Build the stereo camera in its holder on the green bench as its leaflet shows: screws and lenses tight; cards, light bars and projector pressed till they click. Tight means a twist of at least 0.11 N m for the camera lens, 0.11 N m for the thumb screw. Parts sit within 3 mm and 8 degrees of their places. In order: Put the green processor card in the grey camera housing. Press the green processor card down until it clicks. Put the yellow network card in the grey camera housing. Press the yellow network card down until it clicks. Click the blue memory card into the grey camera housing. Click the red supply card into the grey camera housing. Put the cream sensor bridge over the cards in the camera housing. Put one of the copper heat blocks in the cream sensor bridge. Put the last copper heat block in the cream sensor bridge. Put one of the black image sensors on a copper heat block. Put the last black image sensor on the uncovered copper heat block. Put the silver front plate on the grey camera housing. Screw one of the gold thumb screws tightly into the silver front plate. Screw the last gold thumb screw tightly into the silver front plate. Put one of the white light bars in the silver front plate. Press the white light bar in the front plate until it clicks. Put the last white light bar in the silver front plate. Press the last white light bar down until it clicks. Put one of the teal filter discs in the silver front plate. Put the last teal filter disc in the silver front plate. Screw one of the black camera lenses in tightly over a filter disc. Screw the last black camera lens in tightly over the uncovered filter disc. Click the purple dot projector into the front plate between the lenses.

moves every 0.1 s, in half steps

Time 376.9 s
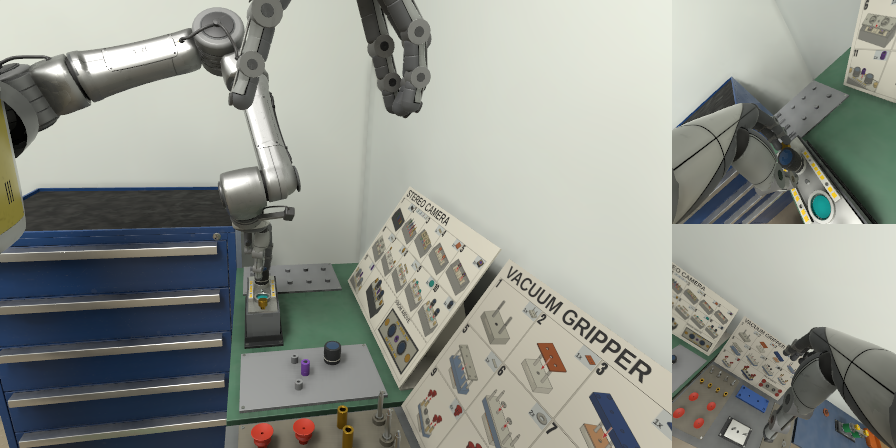C519 R498502334500600500598500518104t509490633i525612635m507613635r489613631e432492264 L463600462501600500503500400043t514479634i526420635m506419635r489456568e439484483

Lr500500503
hold
Lr500500501
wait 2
L498480502500494500500
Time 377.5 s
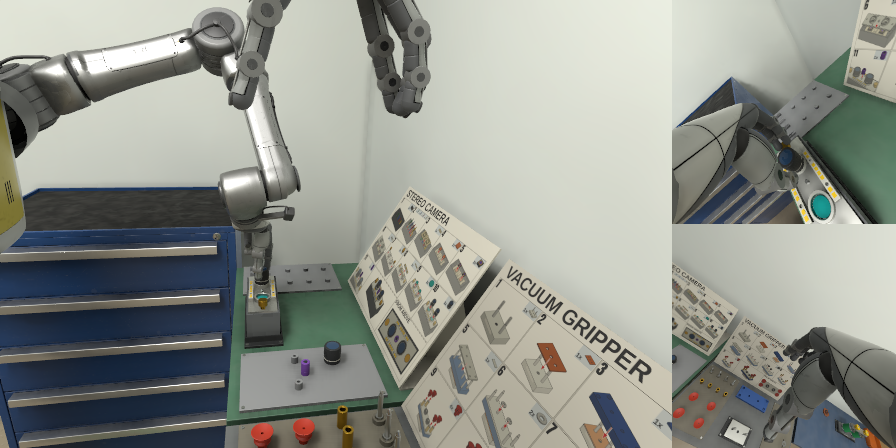C519 R498502334500600500598500518104t509490633i525612635m507613635r489613631e432492264 L463600462500600500504500400042t514479634i526420635m507420635r489456571e439484483

L500464500500486500500
L506464492500468500500
L513476484500448500500e508510490
L519488479500438500500e514524487
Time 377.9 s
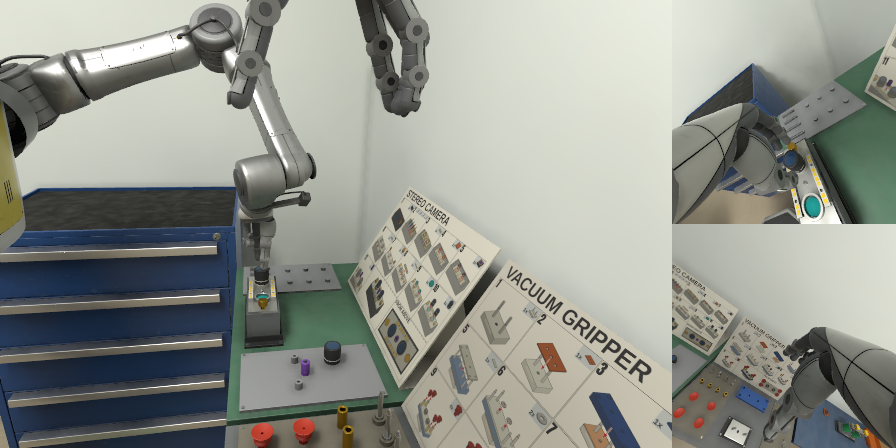C519 R497502334500600500598500518104t509490633i525612635m507613635r489613631e432492264 L464594460501600500526500403042t514479634i526420635m507420635r489456571e439482483

L521494477498438500500e516534489
L519500479498438500500e516538491
L517502479498438500500
L515504481498438500500
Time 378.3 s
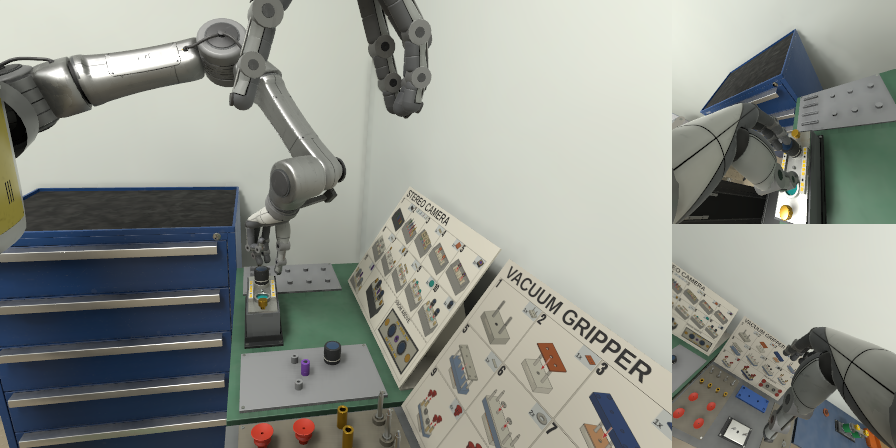C519 R498503334500600500598500518104t509490633i525612635m507613635r489613631e432492264 L470593454500600500571500430042t514479634i526420635m507420635r489456571e441489481

L517502481500438500500
L517504481500436500500
L515506481498438498500
L513506484498438498500
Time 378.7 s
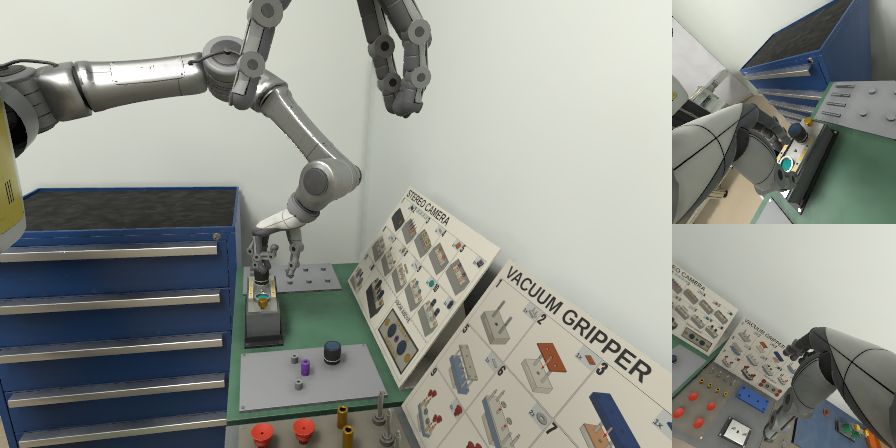C519 R498503334500600500598500518104t509490633i525612635m507613635r489613631e432492264 L473594450500600501593500464042t514479634i526420635m507420635r489456571e443497482

L513506485498438500500
L513506485498438500500e500530512
L513506484500438498500
L513506484500438498500
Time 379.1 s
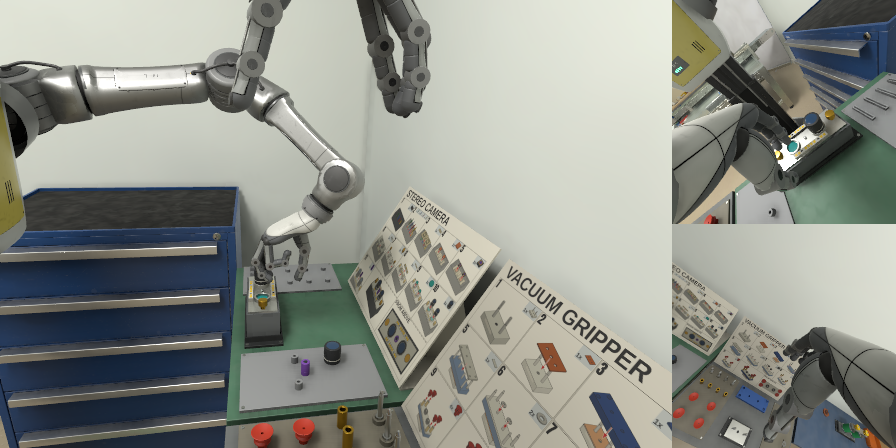C519 R498502334500600500598500518104t509490633i525612635m507613635r489613631e432492264 L477596446500600501599500515042t514479634i526420635m507420635r489456571e443502485

L513506485498438498500
L513506485498436498500
L511506486498436498500
L511506486498438498500
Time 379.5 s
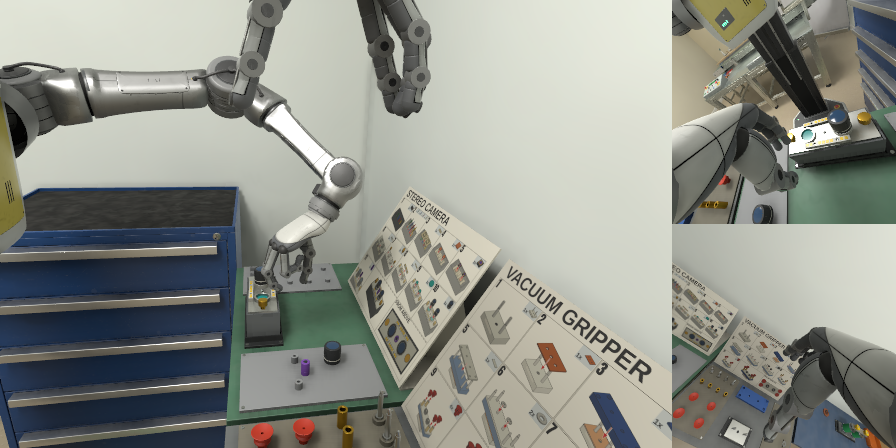C519 R498502334500600500598500518104t509490633i525612635m507613635r489613631e432492264 L481598442500600501581500559042t514479634i526420635m507420635r489456571e441506491

L511506486498438498500
L513506485500438498500e487502526
L513506484498438498500
L511504484498438498500
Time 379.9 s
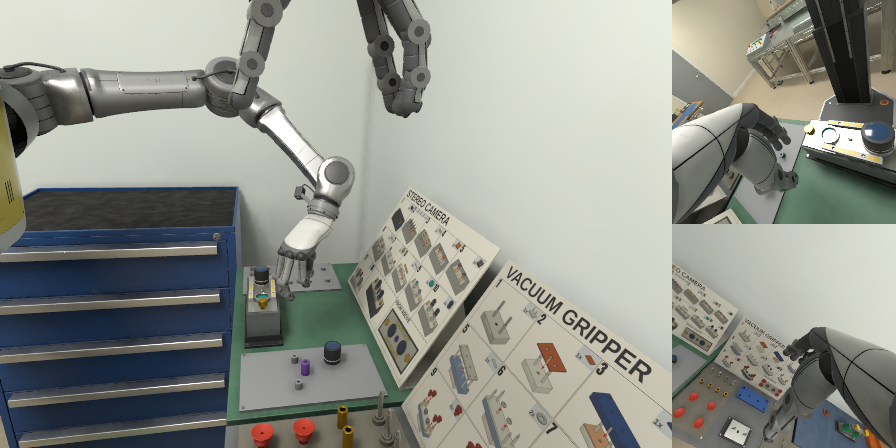C519 R498503334500600500598500518104t509490633i525612635m507613635r489613631e432492264 L484599438499600501547500589042t514479634i526420635m507420635r489456571e438506498

L511506486498436498500
L511506486500436498500
L511506486500438498500
L511504484498438498500
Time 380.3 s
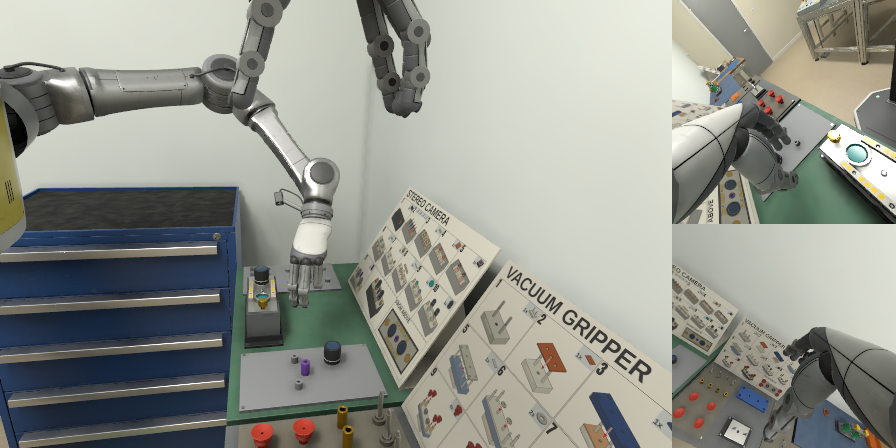C519 R498502334500600500598500518104t509490633i525612635m507613635r489613631e432492264 L488601435499600501502499600042t514479634i526420635m507420635r489456571e434505503

L511506484498438496500
L513506484500438496500
L513504482500438498500
L513504480500436498500
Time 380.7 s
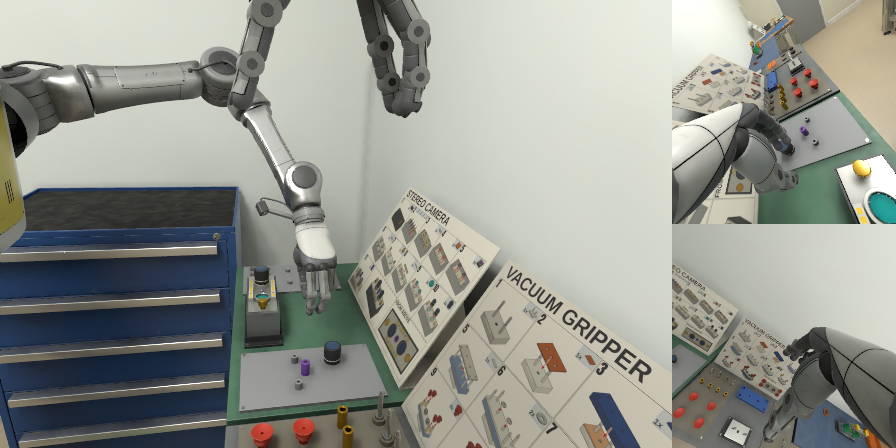C519 R498502334500600500598500518104t509490633i525612635m507613635r489613631e432492264 L491602431499600500456500590042t514479634i526420635m507420635r489456571e433501504

L511506482500436498500
L511506482500438498500
L513506482502438496500
L513506480502438496500
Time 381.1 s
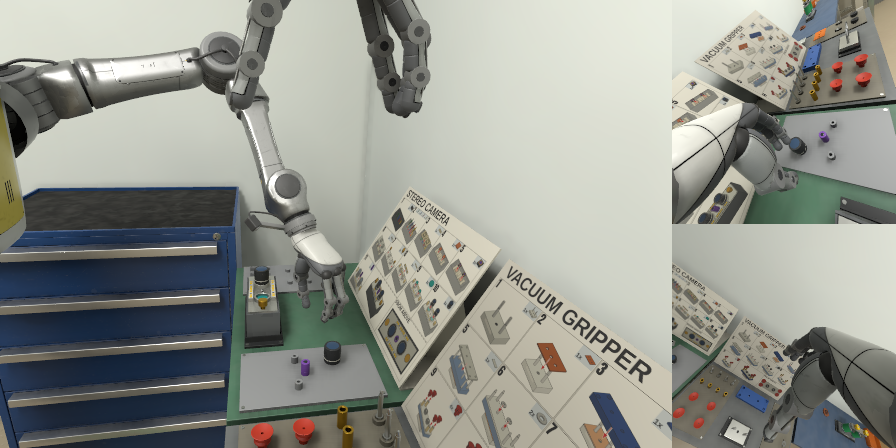C519 R498502334500600500598500518104t509490633i525612635m507613635r489613631e432492264 L495604427499600499420500560042t514479634i526420635m507420635r489456571e437494495

L513506480502438498500
L515508479502438498500e526490433
L517508479502438498500e524514447
L515512479502438498500e523534459
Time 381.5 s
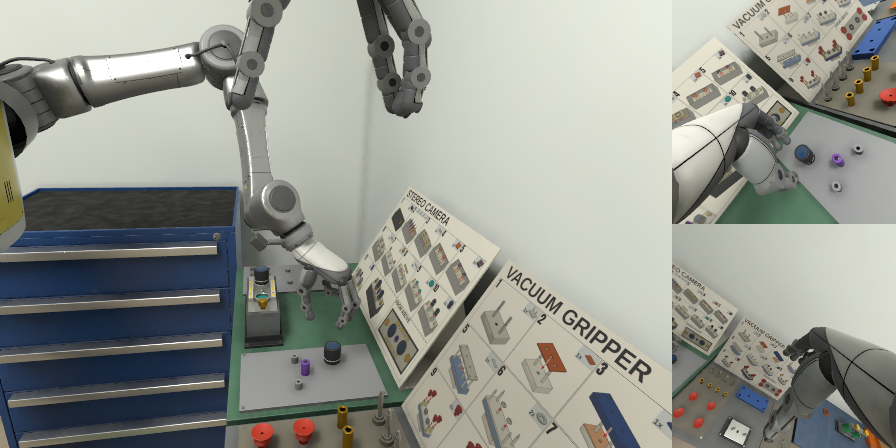C519 R498502334500600500598500518104t509490633i525612635m507613635r489613631e432492264 L500606422499600498402500518042t514479634i526420635m507420635r489456571e442492483

L513516480504438498500e523548463
L509522482504446500500e522548457
L507524486504458500500
L504516492502478498500
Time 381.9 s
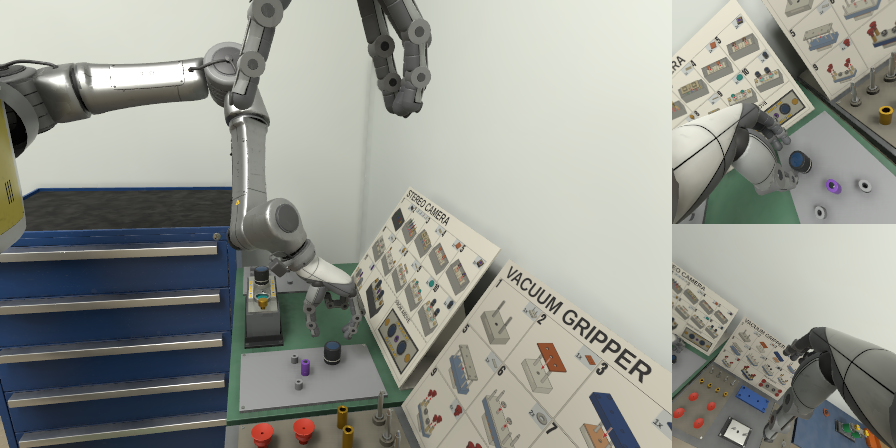C519 R498503334500600500598500518104t509490633i525612635m507613635r489613631e432492264 L503611419499600499402499482042t514479634i526420635m507420635r489456571e446500475

L500504496502492498500
hold
hold
L496500502
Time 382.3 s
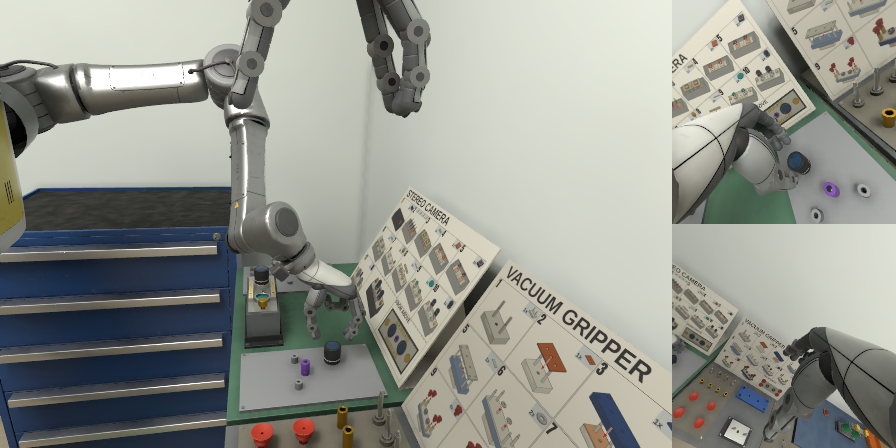C519 R497502334500600500598500518104t509490633i525612635m507613635r489613631e432492264 L503611418500600500402500481042t514479634i526420635m507420635r489456571e446501473

hold
hold
hold
L498512498500502498500
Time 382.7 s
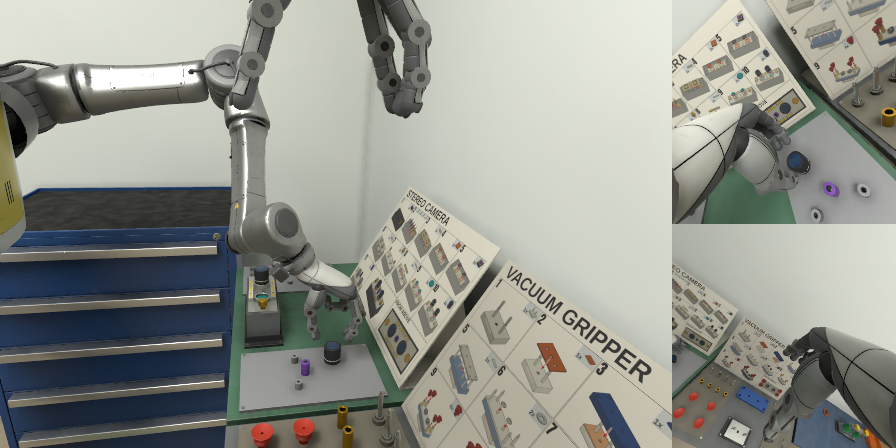C519 R498503334500600500598500518104t509490633i525612635m507613635r489613631e432492264 L503612418500600500402500481042t514479634i526420635m507420635r489456571e446501473

L498526496
L498532498
L500524500
L498514502
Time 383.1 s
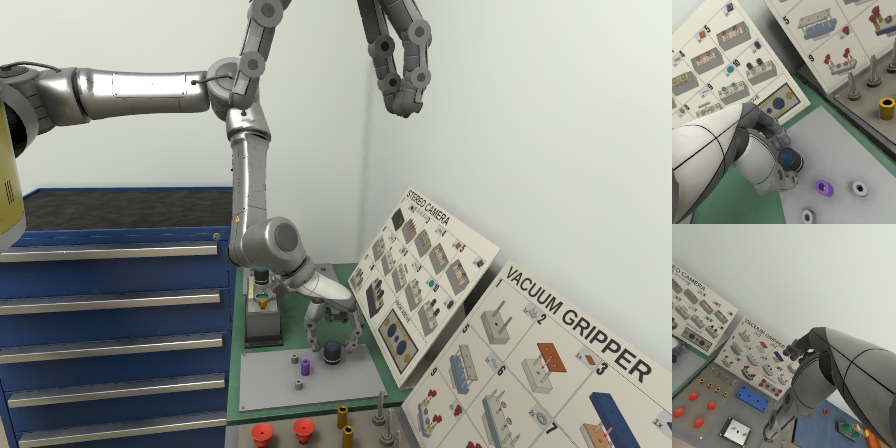C519 R498503334500600500598500518104t509490633i525612635m507613635r489613631e432492264 L503618418500600500402500482042t514479634i526420635m507420635r489456571e447507473

hold
hold
Lt500498500i500502500m500502500
Lt501495500i500505500m500505500
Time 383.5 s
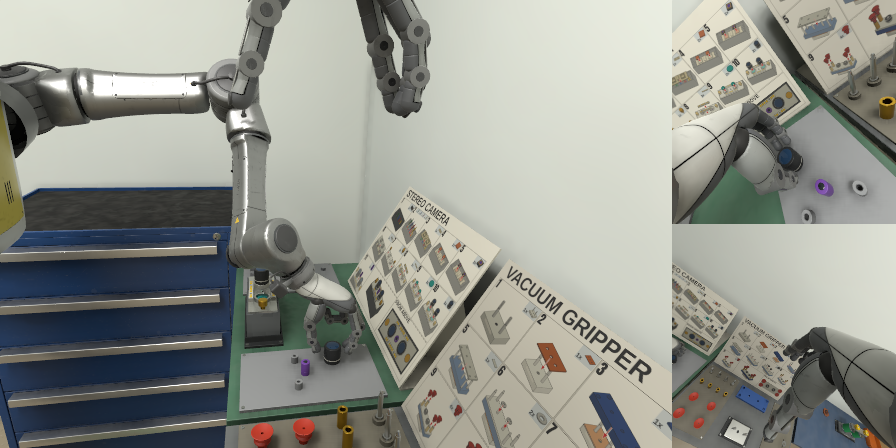C519 R497502334500600500598500518104t509490633i525612635m507613635r489613631e432492264 L503618418500600500402500482041t514478634i526420635m507420635r489456571e447508473

Li500505500m500505500
Lt501495500i500505500m500505500
Lt501496500i500505500m500505500
Lt501496500i500505500m500505500
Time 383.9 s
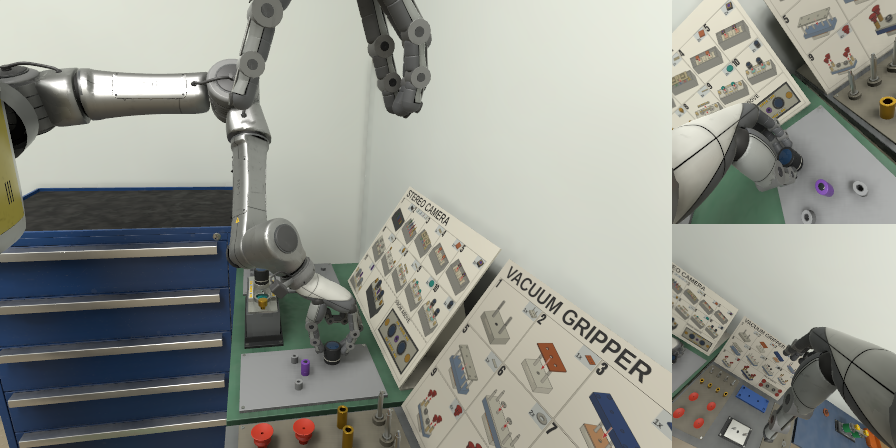C519 R498503334500600500598500518104t509490633i525612635m507613635r489613631e432492264 L503618418500600500402500482028t515472634i526428636m507428636r489456571e447508473

Lt501496500i500506500m500505500
Lt500499500i500501500m500501500
Lt501492498i499503499m500504498r500500499
Lt501484496i499506498m500507497r500500497
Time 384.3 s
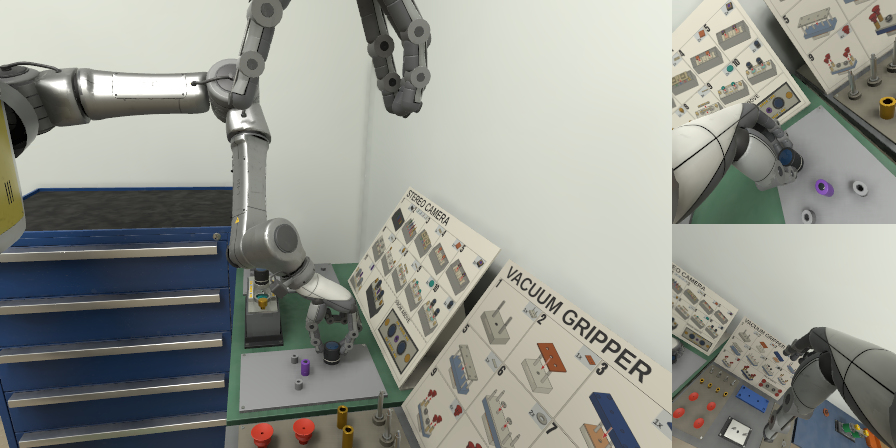C519 R498502334500600500598500518104t509490633i525612635m507613635r489613631e432492264 L503618418500600500402500482025t515471634i526429636m507429636r489456570e447508473

Lt502479494i498510497m500510496
Lt502480494r500500497
Lt502480494i498511497m499511496r500500497
Lt502480494r500500497
Lt502480494r500500497
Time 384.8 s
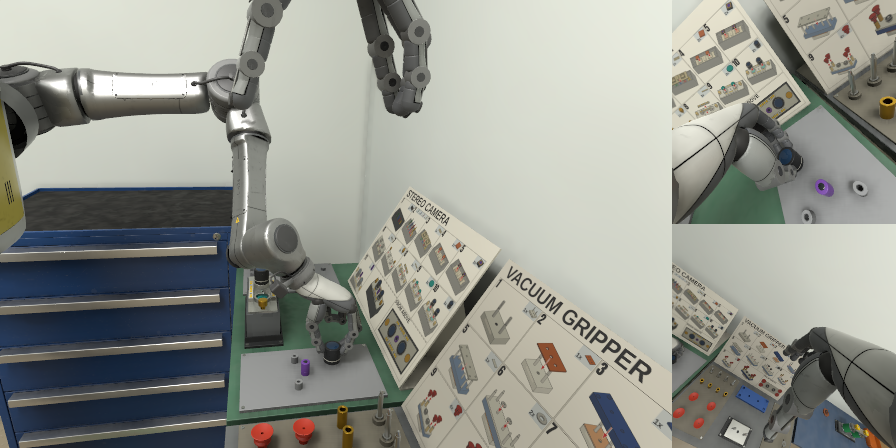C519 R498502334500600500598500518104t509490633i525612635m507613635r489613631e432492264 L503618418500600500402500482024t515470634i526430636m507430635r489456566e447508473

L496494502t501480494m500510496r500499497
L490480506500496500500t501480494r500499497e500482494
L482464513500490500500t501480494r500499497
L465450525500482500500t501480494r500499498
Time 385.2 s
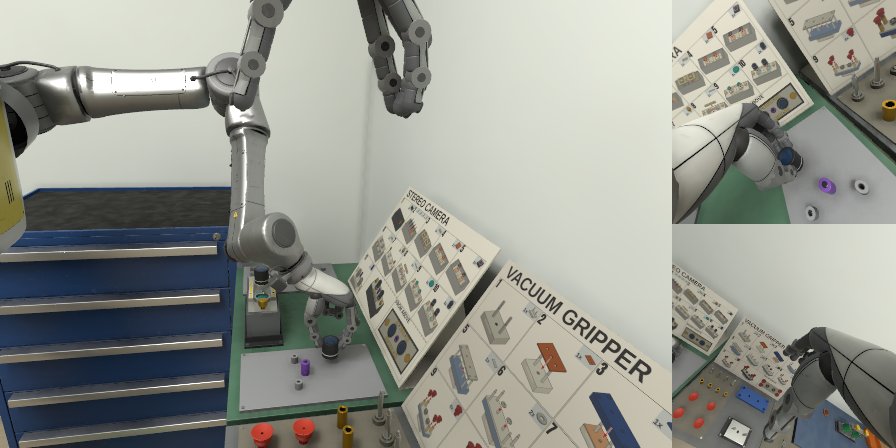C519 R498503334500600500598500518104t509490633i525612635m507613635r489613631e432492264 L502615419501600500402501478024t515470634i525430636m507430635r489455562e447504473

L447446536500474500500t501480494
L440446544500468500500t501480494r500499499e483462537
L438450546500466502500t501480494e482476545
L438454546502466502500t501480494
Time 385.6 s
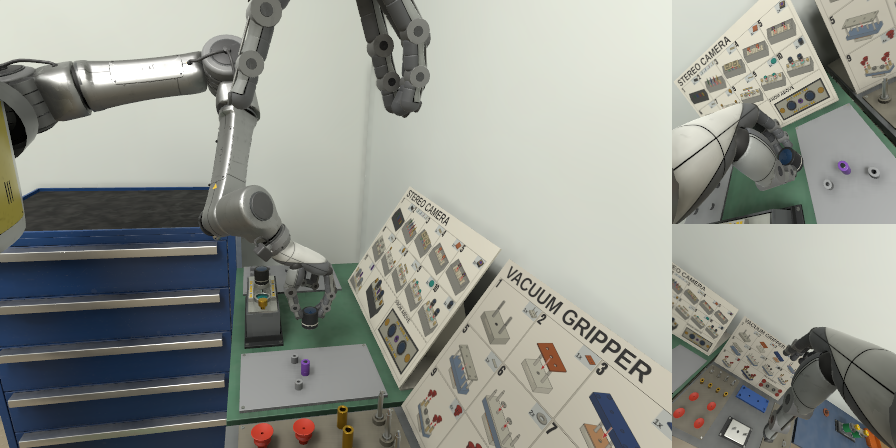C519 R497502334500600500598500518104t509490633i525612635m507613635r489613631e432492264 L490603427501600499409501458024t515470634i525430636m507430635r489454560e443496482

L438458546502464502500t501480494
L436458546500464502500t501480494
L436460546500466502500t501480494e481464523
L438468546502468502500t501480494
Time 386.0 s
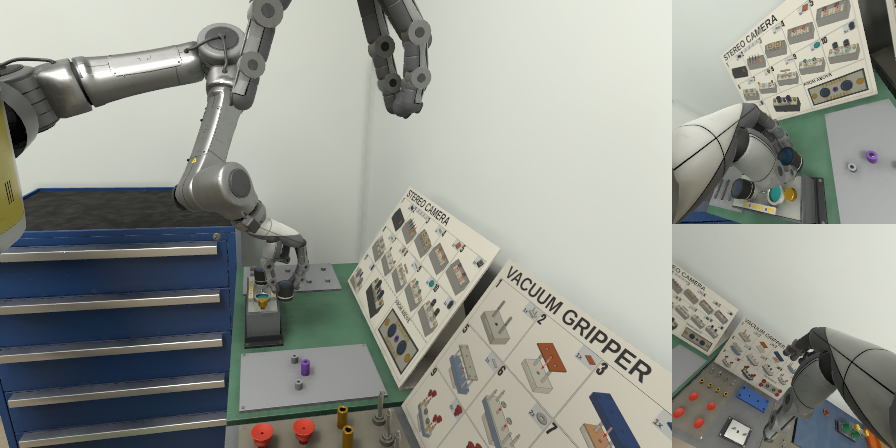C519 R498503334500600500598500518104t509490633i525612635m507613635r489613631e432492264 L479596436501600499421500439024t515470634i525430636m507430635r489454560e439489489

L442478544502472502500t501480494e485496527
L451492536502478502500t501480494e487520538
L461506529500484502500t501480494
L475520521500490502500t501480494
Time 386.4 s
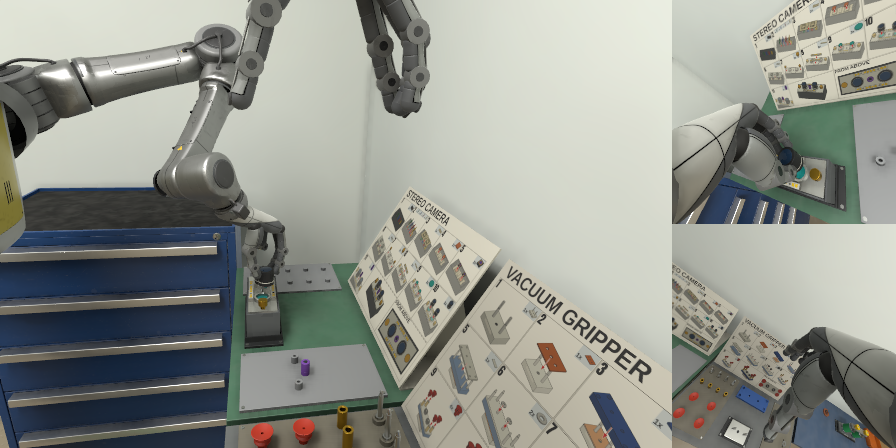C519 R497502334500600500598500518104t509490633i525612635m507613635r489613631e432492264 L467593444501600500434500425024t515470634i525430636m507430635r489454560e436491496

L486526511500494502500t500480494
L492520502502496502500t500480494
L496508502t500480494
L496502502t500480494
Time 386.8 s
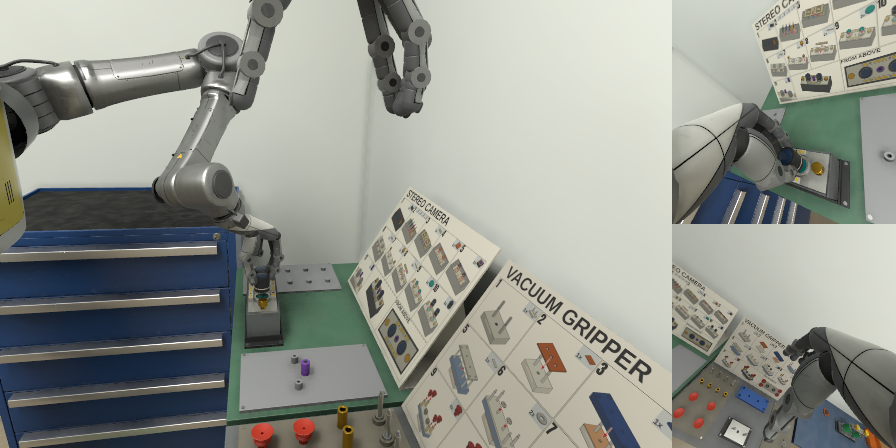C519 R498503334500600500598500518104t509490633i525612635m507613635r489613631e432492264 L466597446500600500437500422024t515470634i525430636m507430635r489454560e437494495

L496500502t500480494
Lt500480494
Lt500480494
Lt500480494
Lt500480494
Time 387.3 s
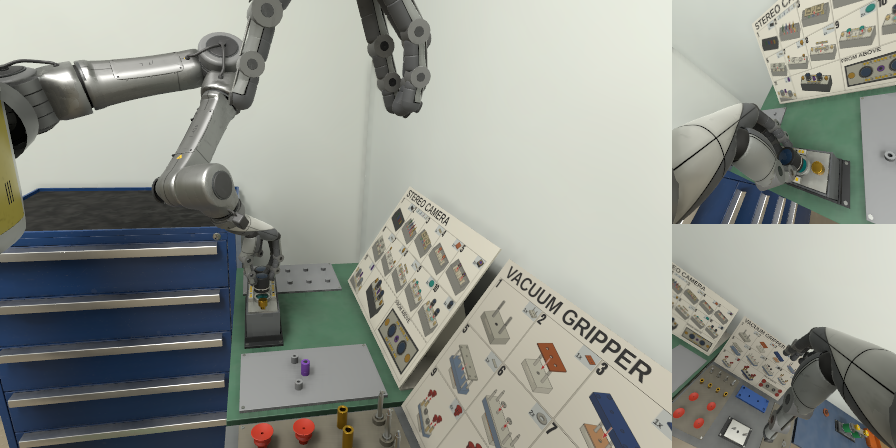C519 R498503334500600500598500518104t509490633i525612635m507613635r489613631e432492264 L465597446500600501437500422024t515470634i525430636m507430635r489454560e437494495

Lt500480494
L498502500498500498500t500480494
L500506500t500480494e500524510
L498508502t500480494e499532516
L498508502t500480494e500530510
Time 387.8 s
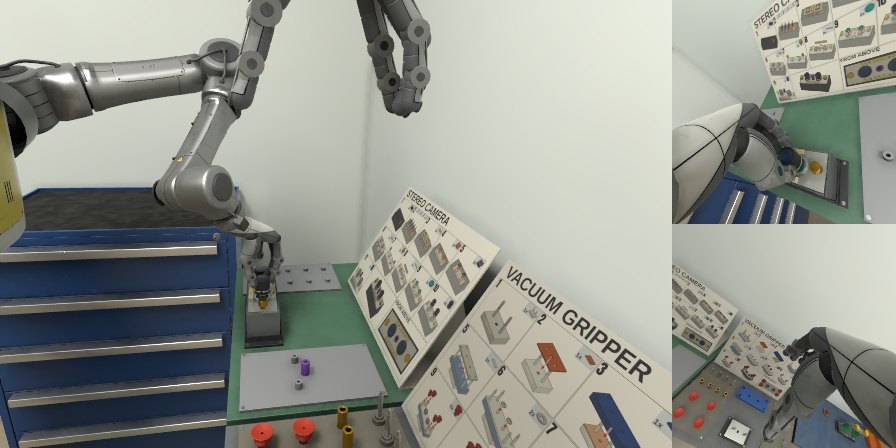C519 R498502334500600500598500518104t509490633i525612635m507613635r489613631e432492264 L466598445500600500437500422024t515470634i525430636m507430635r489454560e436498497

L498510502t500480494e500524508
L498508500t500480494e502514502
L496506500t499480494
Lt499480494i499510497m500509497
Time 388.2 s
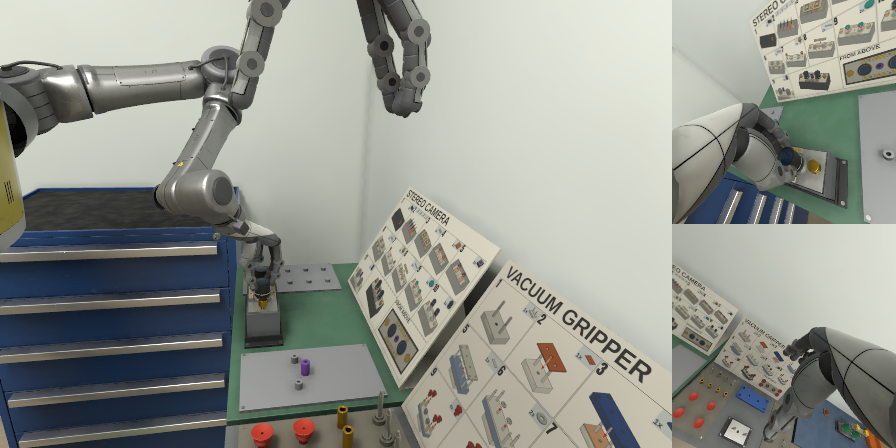C519 R498502334500600500598500518104t509490633i525612635m507613635r489613631e432492264 L466600445500600500437500422024t515470634i525430635m507430635r489454560e437501498

Lt499480494
L498502502t499480494
Lt499480494
Lt499480494
L498502502500504500500t499480494
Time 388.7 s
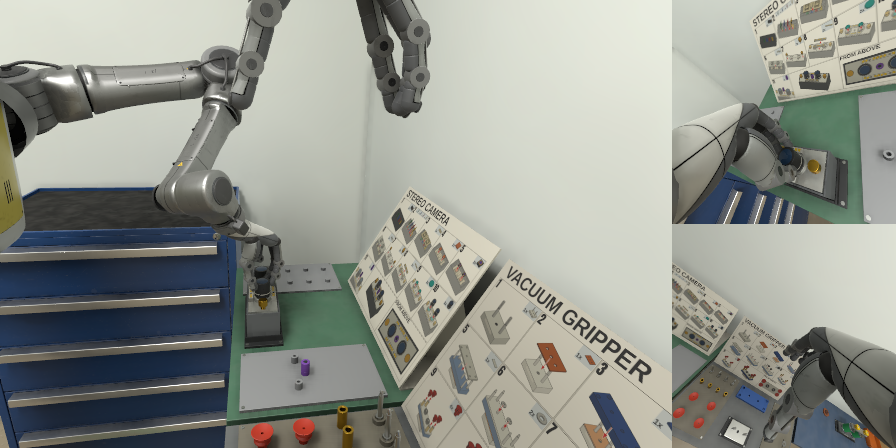C519 R497502334500600500598500518104t509490633i525612635m507613635r489613631e432492264 L466600445501600500437500422024t515470634i526430635m507430635r489454560e437501498

L498500502500526500500t499481494
L498500500500554500500t499481494i499509497m500508497
L498500502500584500500t499482495e462488553
L498500502498604500500t499482495
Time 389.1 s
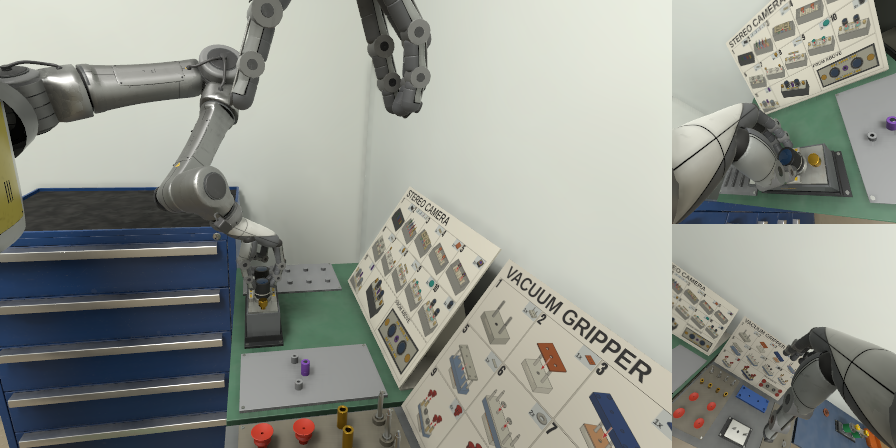C519 R498502334500600500598500518104t509490633i525612635m507613635r489613631e432492264 L466600445500600500414500450024t515471634i526431635m507430635r489454560e432499505

L496500502498614500500t499482495i498508498e429488587
L496500502498616498500t499482495e421502589
L496500502498618498500t499482495
L496500502498618498500t499482495
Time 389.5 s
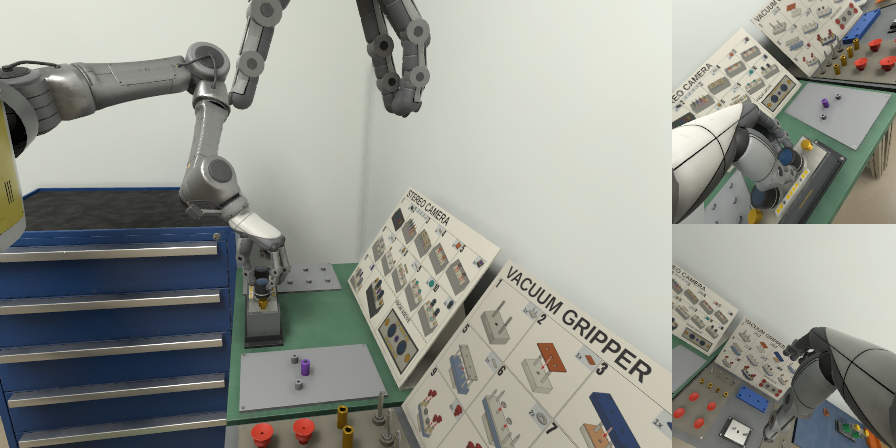C519 R497502334500600500598500518104t509490633i525612635m507613635r489613631e432492264 L466600445500600501405500531024t515471634i526430635m507430635r489454560e418497521

L498500502498618500500t499482495
L498498500498616500500t499482495
L498500500498616500500t499482495e527484471
L498500502498616500500t499482495
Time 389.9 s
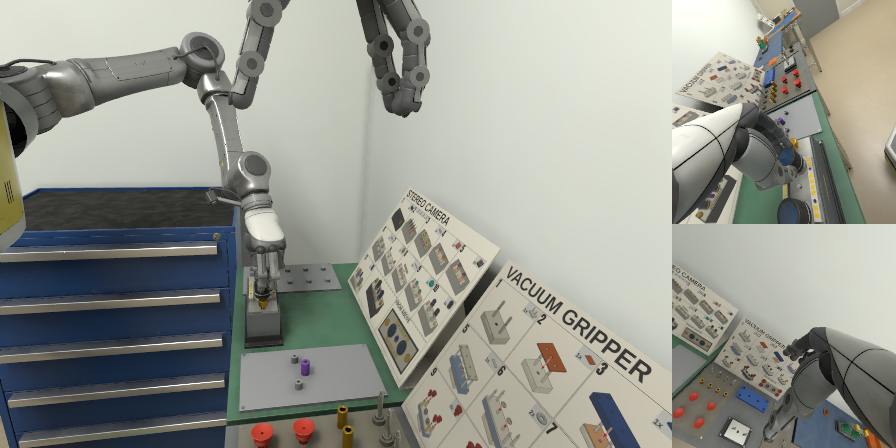C519 R497502334500600500598500518104t509490633i525612635m507613635r489613631e432492264 L466600445501600500461501592024t515471634i526431635m507431635r489454560e417492520

L498498502500616502500t499482495m499507498e554514450
L498500502502616502500t499482495e556534450
L498500502502616500500t499482495
L498500502502616500500t499482495e563538430
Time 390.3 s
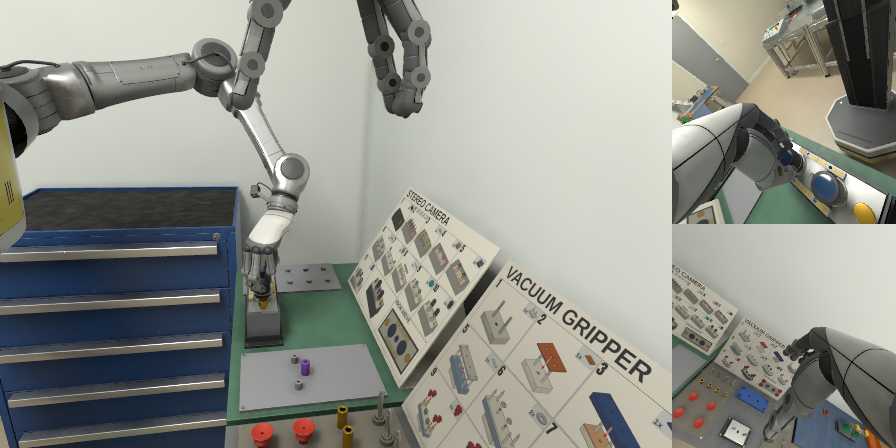C519 R498503334500600500598500518104t509490633i525612635m507613635r489613631e432492264 L466600445502600499543500590024t515470634i526430635m506430636r489454560e428497510

L498500502502616502500t499483495m500508497
L498500502502616502500t499483495
L498500502504616500500t499483495
L498500502504616500500t499483495
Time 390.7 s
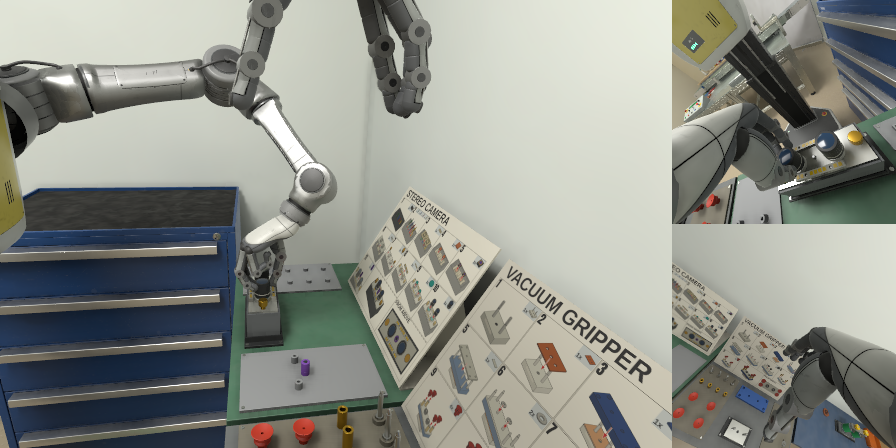C519 R498503334500600500598500518104t509490633i525612635m507613635r489613631e432492264 L466600445501600498596499527024t515470634i526430635m506430635r489454560e439500494

L498500502504616500500t499483495
L498500502502616500500t498483495
L498500502502616498500t498482495e519470423
L498500502504616498500t498482495
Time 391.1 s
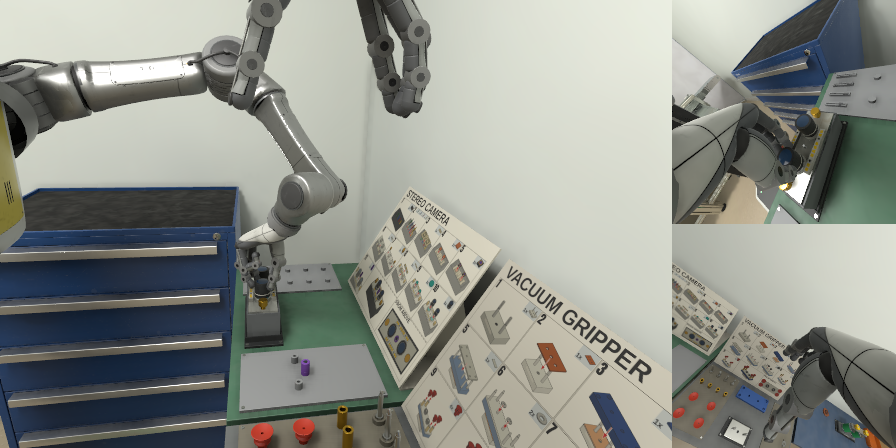C519 R498502334500600500598500518104t509490633i525612635m507613635r489613631e432492264 L466600445500600498589499455024t515470634i526430635m506431635r489454560e444496479

L498500502504616498500t498482495
L498500502502612500500t498482495
L498500502502594500500t498483495
L498500502502570498500t498482495e497472474
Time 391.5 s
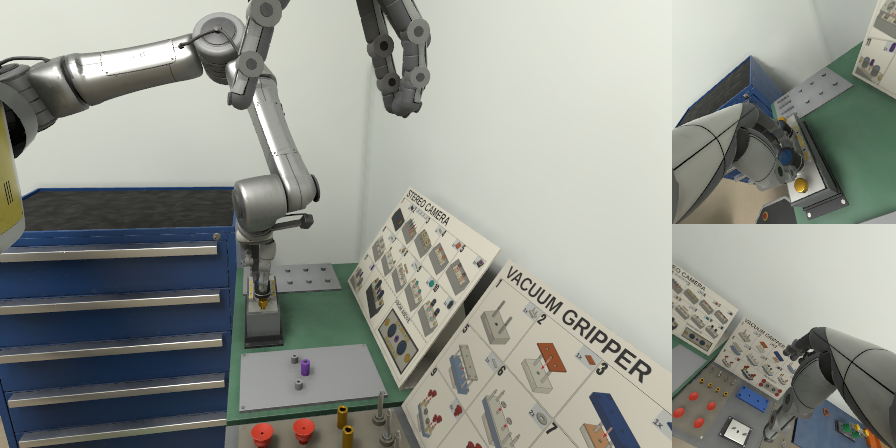C519 R497502334500600500598500518104t509490633i525612635m507613635r489613631e432492264 L466600445500600499520499402024t515471634i526430635m506431635r489454560e444487470

L498500500502540498500t498482495m500507498
Lt498482495
L498500502t498482495
Lt498482495
